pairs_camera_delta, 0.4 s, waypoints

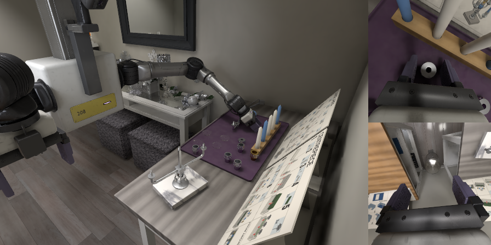R -276 90 389, 2 87 48, 62 -39 68, 94. L 398 21 1112, 70 70 13, -31 46 -83, 52. Base. Camera 593, -2 -88 -48

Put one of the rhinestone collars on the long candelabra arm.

R: position x=+0 y=+0 z=+0 | L: position x=+0 y=+0 z=-1 rotation rx=+0.0 ry=+0.1 rz=+0.0 grip=-40
